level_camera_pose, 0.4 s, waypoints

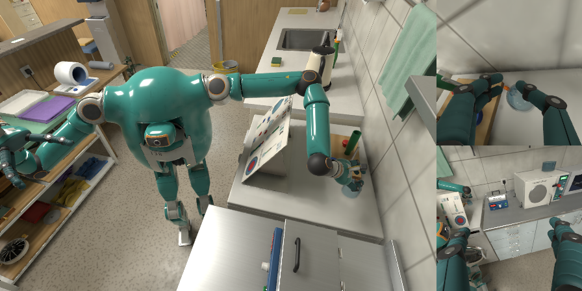R -492 405 389, 83 37 -41, -47 6 -88, 126, tips 0 -75 146, 12 74 147, -12 74 147. L 467 675 493, 81 56 18, -12 45 -89, 21, tips 0 19 146, 12 -18 147, -12 -19 147. Base. Camera 777, -5 70 72, 100 7 0
R377601347583537459453506412126t500500500i500500500m500500500 L617669373581556518488545411021t500500500i500500500m500500500 B500500500

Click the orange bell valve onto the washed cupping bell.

R377601347583537458453506412126 L619668375581557512471557423010t500495499i500503499m500503499
